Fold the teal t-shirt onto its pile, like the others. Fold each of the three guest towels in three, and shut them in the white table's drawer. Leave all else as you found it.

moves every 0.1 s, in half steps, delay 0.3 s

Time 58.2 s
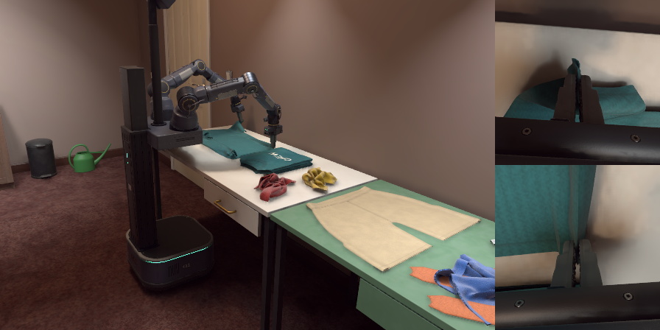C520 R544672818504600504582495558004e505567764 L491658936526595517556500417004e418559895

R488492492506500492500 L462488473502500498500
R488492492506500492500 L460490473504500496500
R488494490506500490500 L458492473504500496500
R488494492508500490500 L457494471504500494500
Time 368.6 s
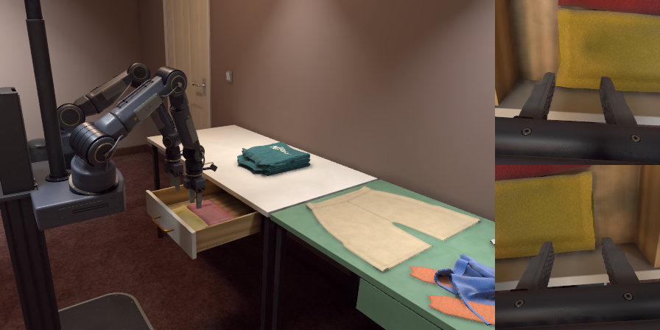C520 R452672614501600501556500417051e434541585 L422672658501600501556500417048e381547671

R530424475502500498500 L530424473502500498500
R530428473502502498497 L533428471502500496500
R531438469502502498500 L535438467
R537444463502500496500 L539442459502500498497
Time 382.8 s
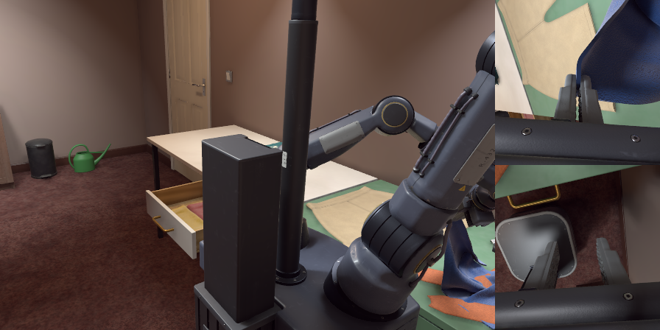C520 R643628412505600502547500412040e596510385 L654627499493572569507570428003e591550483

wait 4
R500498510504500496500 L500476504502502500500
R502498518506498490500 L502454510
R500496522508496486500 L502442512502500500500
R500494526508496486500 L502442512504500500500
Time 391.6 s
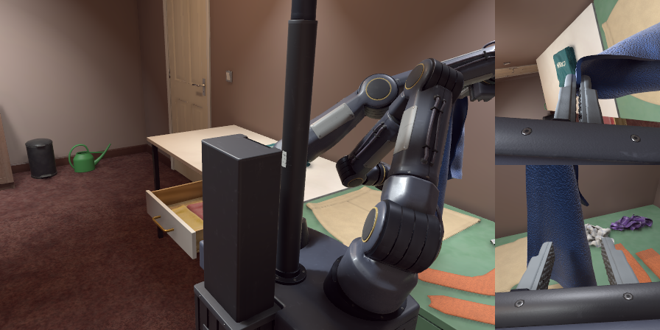C520 R628602513592519534535500406050e601528455 L657543530498553585501585447003e585540491

hold
hold
hold
hold
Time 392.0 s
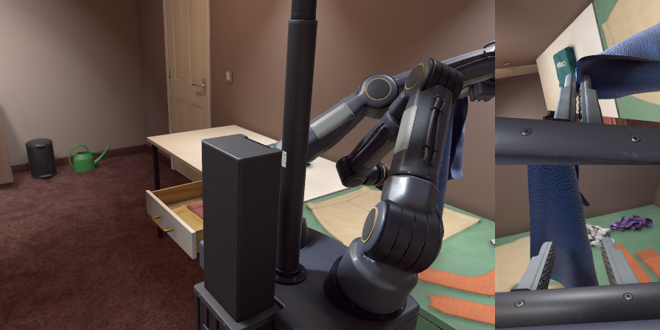C520 R628602513592519534535500406050e601528455 L657543530498553585501585447003e585540491

hold
hold
hold
hold
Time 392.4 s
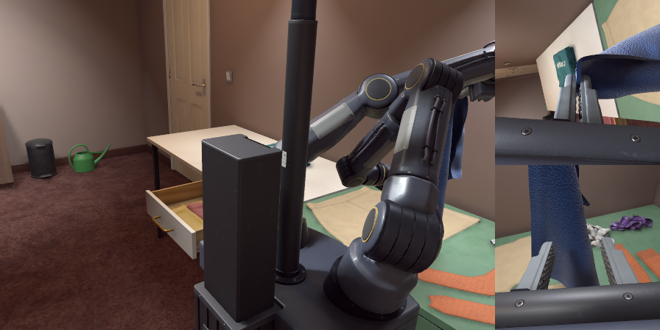C520 R628602513592519534535500406050e601528455 L657543530498553585501585447003e585540491

hold
hold
hold
R504496500498500498500 L496498502500506500500e490490524
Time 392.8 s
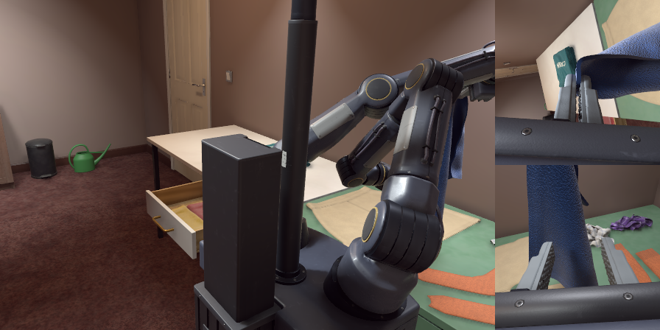C520 R628602513592519534535500406050e601528455 L657543530498553585501585447003e585540491

R512494502494500496497 L494498504500512500500
R516494504492498494500 L494498506500514500500
R518492504492498494500 L494498506498516500500
R520492504492498494500 L494498504498518500500
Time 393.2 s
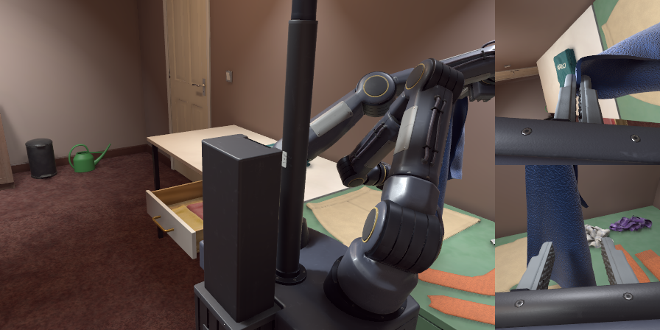C520 R630602513592519534535498406050e601527455 L656543530502553585499585447003e582537495

R522492506492498494500 L492498506498518500500
R522492506492498494497 L492500506498518500500
R522492506492498494495 L494498506498518500500
R522492504492498494500 L494498504498518500500
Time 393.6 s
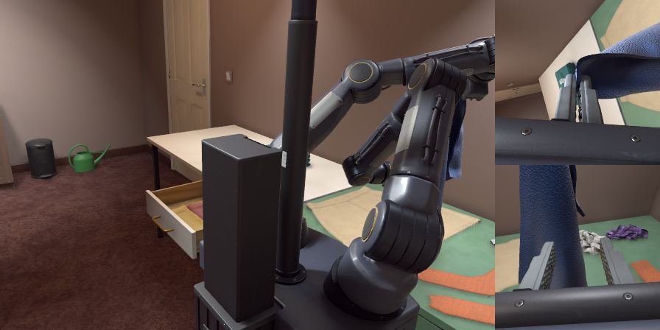C520 R634600514592517534536490407047e602527454 L656543532513554583492584447003e575530504

R522492504492496494500 L494498504498518500500
R520492504492496494500 L496498506500518500500
R518492504492498494500 L496498506500518502500
R516492504494498494500 L494498504498516502500
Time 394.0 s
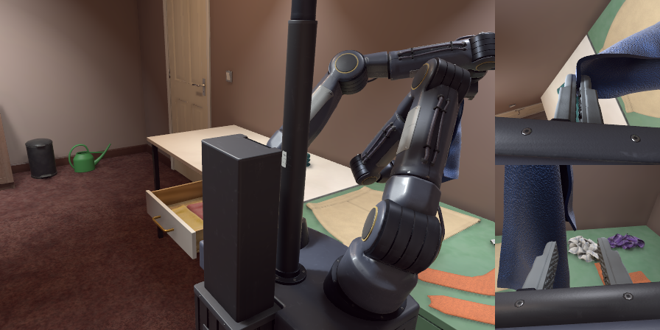C520 R640599516592515535537483409042e604527452 L655543533524555580485583447003e568526510

R514494502494498496497 L494496502498512500500
R508498500 L496498500500508500500
hold
hold
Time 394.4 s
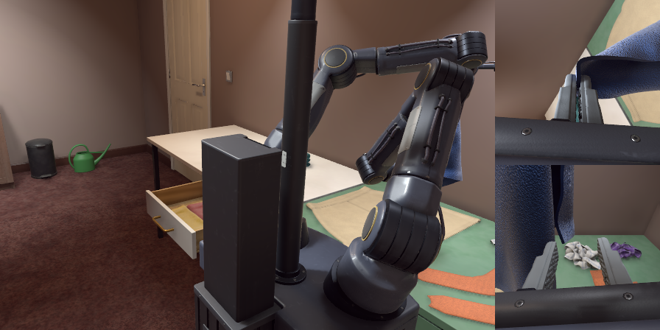C520 R644598517592514536538476411042e605527452 L654543535533556576478583449003e562524515

hold
R498498498
hold
hold
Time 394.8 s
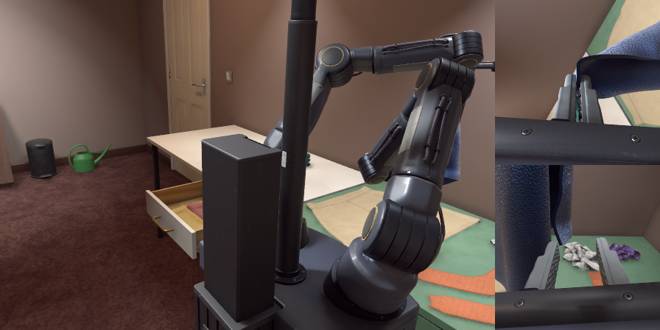C520 R644598517592514536538476411039e605527452 L654543535534556576477583449003e561523515

hold
hold
hold
hold
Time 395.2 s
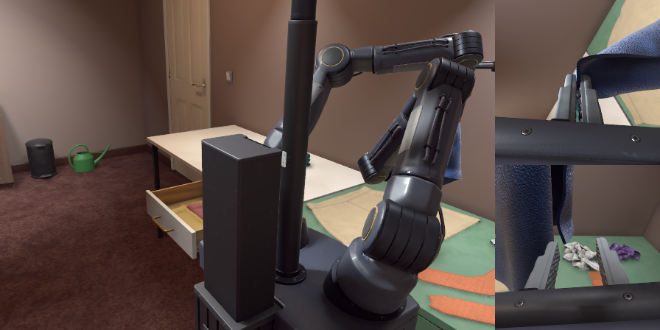C520 R644598517592514536538476411039e605527452 L654543535534556576477583449003e561523515

hold
hold
hold
hold
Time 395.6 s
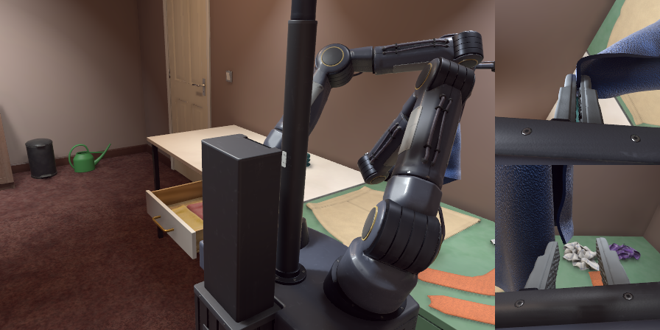C520 R644598517592514536538476411039e605527452 L654543535534556576477583449003e561523515

hold
hold
hold
hold
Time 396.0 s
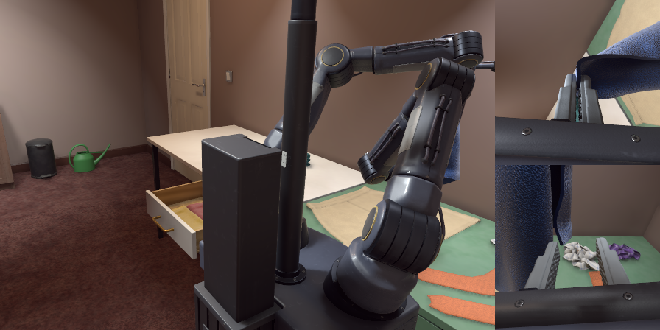C520 R644598517592514536538476411039e605527452 L654543535534556576477583449003e561523515

hold
hold
hold
hold
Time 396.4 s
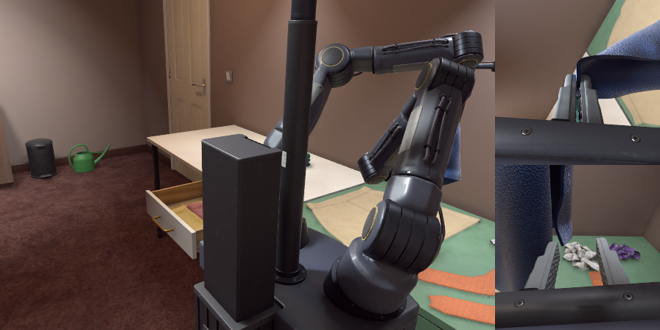C520 R644598517592514536538476411039e605527452 L654543535534556576477583449003e561523515

hold
hold
hold
hold
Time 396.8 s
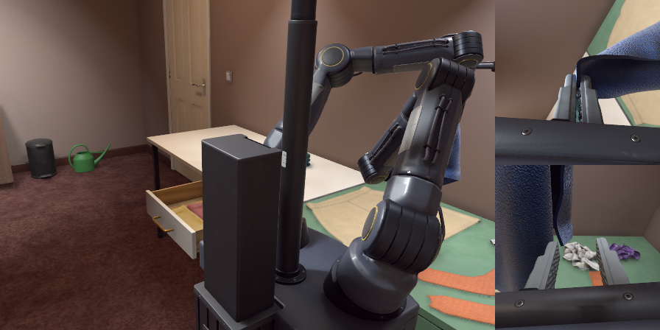C520 R644598517592514536538476411039e605527452 L654543535534556576477583449003e561523515

hold
hold
hold
hold
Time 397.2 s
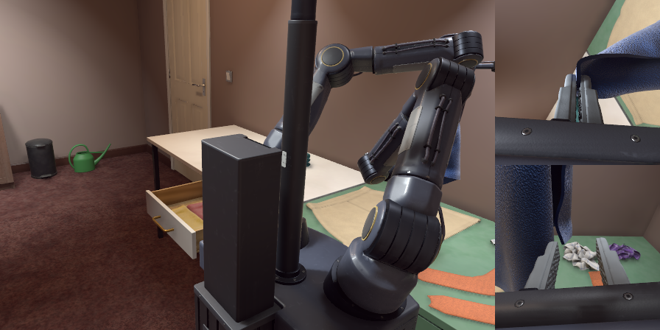C520 R644598517592514536538476411039e605527452 L654543535534556576477583449003e561523515

hold
hold
hold
hold
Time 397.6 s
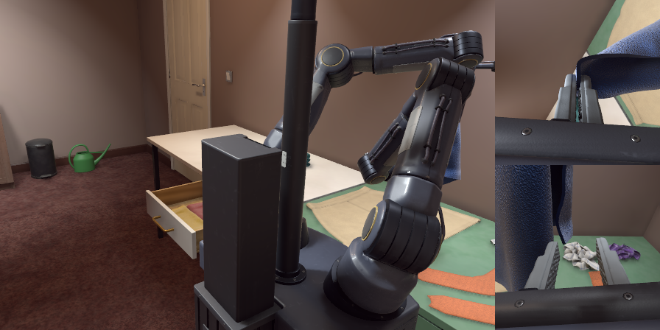C520 R644598517592514536538476411039e605527452 L654543535534556576477583449003e561523515

hold
hold
hold
hold
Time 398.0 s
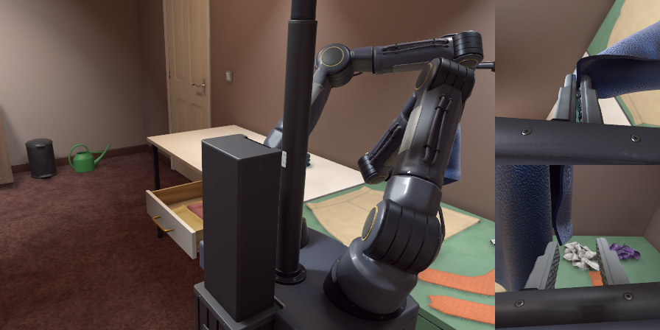C520 R644598517592514536538476411039e605527452 L654543535534556576477583449003e561523515

hold
hold
hold
hold
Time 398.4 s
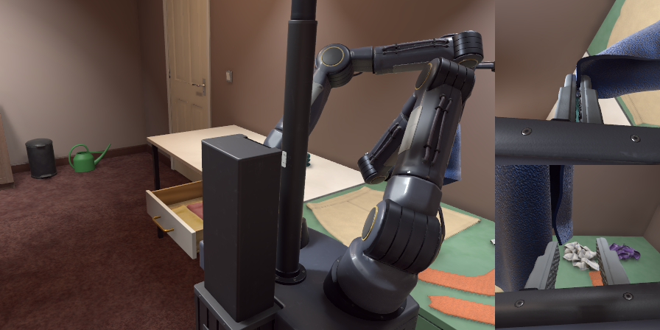C520 R644598517592514536538476411039e605527452 L654543535534556576477583449003e561523515

hold
hold
hold
hold
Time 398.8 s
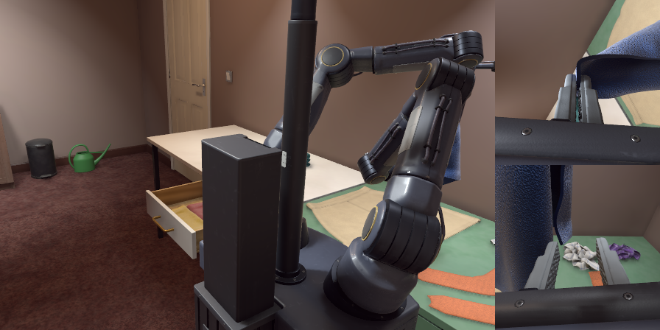C520 R644598517592514536538476411039e605527452 L654543535534556576477583449003e561523515

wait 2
R506500504496504498500 L500496496
R512500510492508500500
R514502514488510500500 L498498498
R516502516488512500497
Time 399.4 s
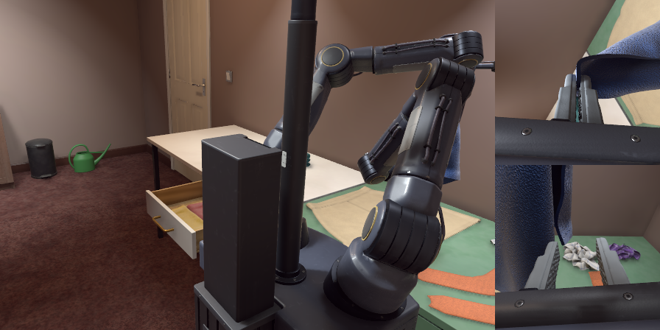C520 R645598517593514534537475411039e605527452 L654543535534556576477583449003e561523515

R516502516488512500500
R516500516488512500500
R514500514490510500500
R512500512492508500500
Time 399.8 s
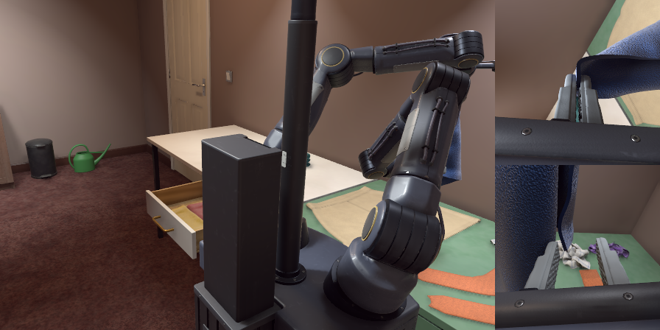C520 R649599521595517525529467410036e604530456 L654543535534556576477583449003e561523515

R506500506494504500500
hold
hold
hold
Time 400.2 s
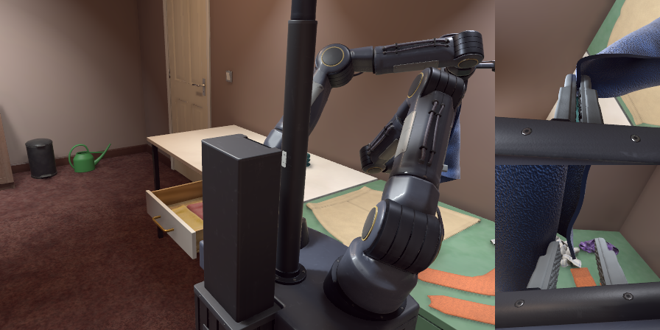C520 R651599523597518518524461411036e604532458 L654543535534556576477583449003e561523515

hold
hold
R500496498
hold
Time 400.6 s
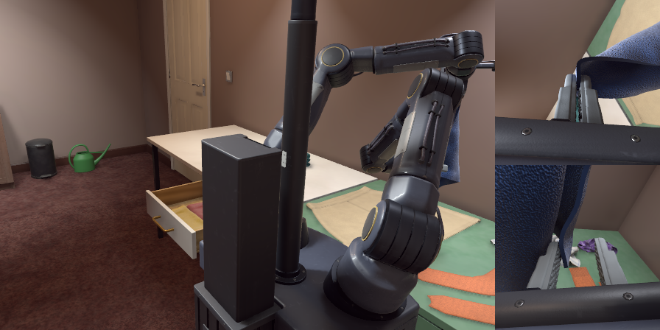C520 R651599523597519518524460411036e604532458 L654543535534556576477583449003e561523515

hold
hold
hold
hold
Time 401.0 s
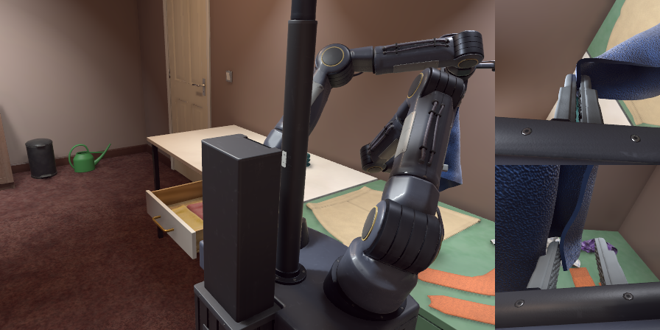C520 R652599523597519518524461411036e604532458 L654543535534556576477583449003e561523515

hold
hold
hold
hold
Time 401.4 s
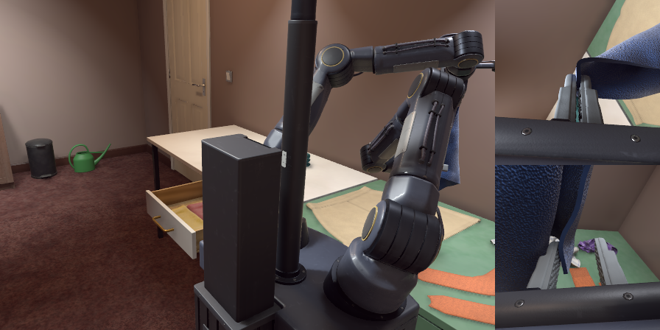C520 R652599523597519518524461411036e604532458 L654543535534556576477583449003e561523515

hold
hold
hold
hold
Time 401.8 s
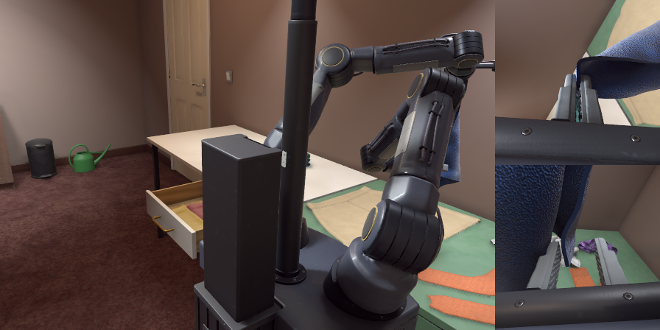C520 R652599523597519518524461411036e604532458 L654543535534556576477583449003e561523515

hold
hold
hold
hold
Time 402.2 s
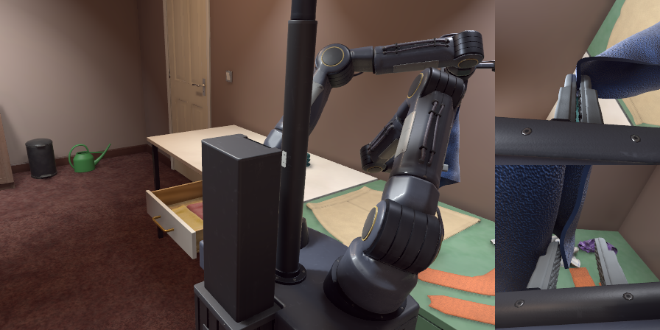C520 R652599523597519518524461411036e604532458 L654543535534556576477583449003e561523515

hold
hold
hold
hold
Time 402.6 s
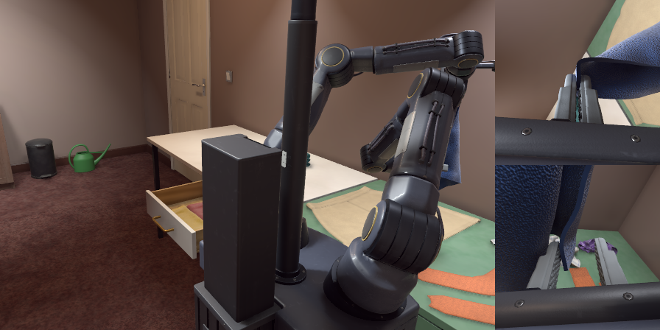C520 R652599523597519518524461411036e604532458 L654543535534556576477583449003e561523515

hold
hold
hold
hold
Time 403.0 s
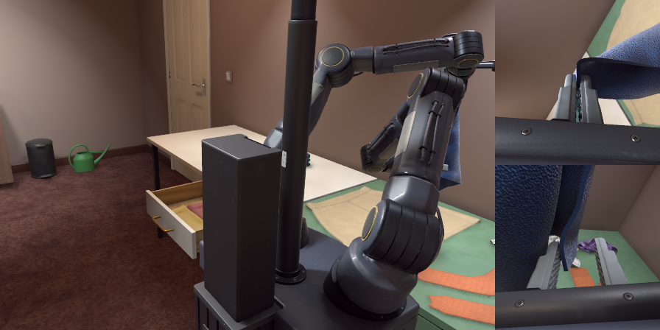C520 R652599523597519518524461411036e604532458 L654543535534556576477583449003e561523515

hold
hold
hold
hold
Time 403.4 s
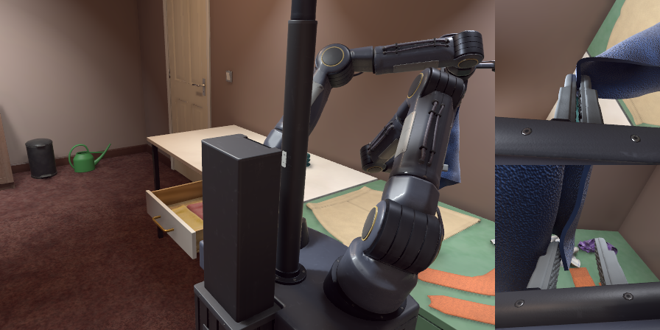C520 R652599523597519518524461411036e604532458 L654543535534556576477583449003e561523515

hold
hold
hold
hold
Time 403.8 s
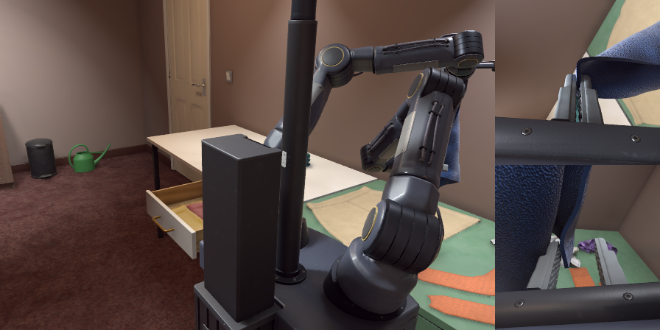C520 R652599523597519518524461411036e604532458 L654543535534556576477583449003e561523515

hold
hold
hold
hold
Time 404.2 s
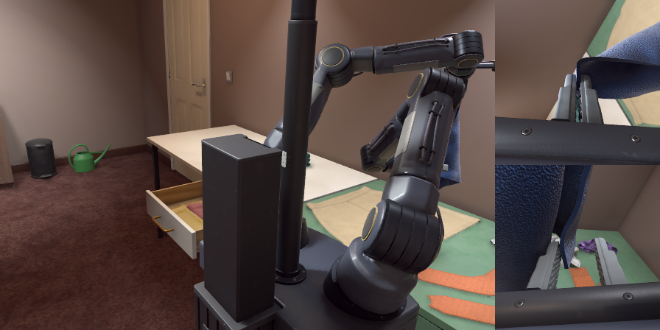C520 R652599523597519518524461411036e604532458 L654543535534556576477583449003e561523515

hold
hold
hold
hold
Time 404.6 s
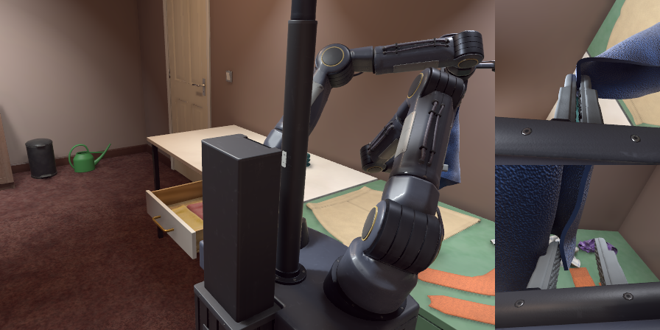C520 R652599523597519518524461411036e604532458 L654543535534556576477583449003e561523515

hold
hold
hold
hold
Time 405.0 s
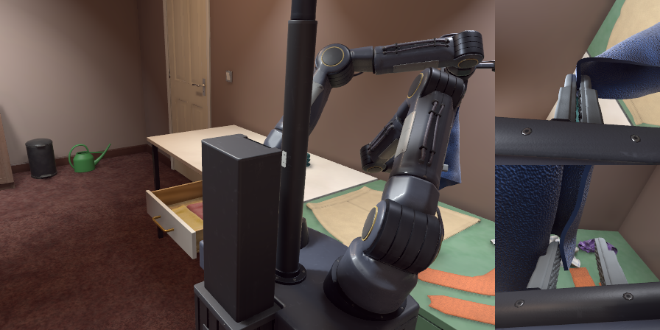C520 R652599523597519518524461411036e604532458 L654543535534556576477583449003e561523515

hold
hold
hold
hold
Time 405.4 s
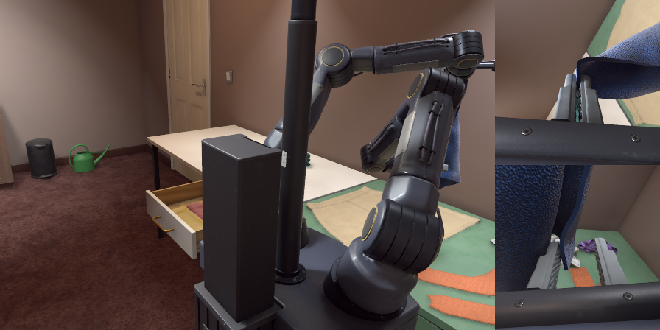C520 R652599523597519518524461411036e604532458 L654543535534556576477583449003e561523515

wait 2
R502500498
R508500500
R512502502
R512502502
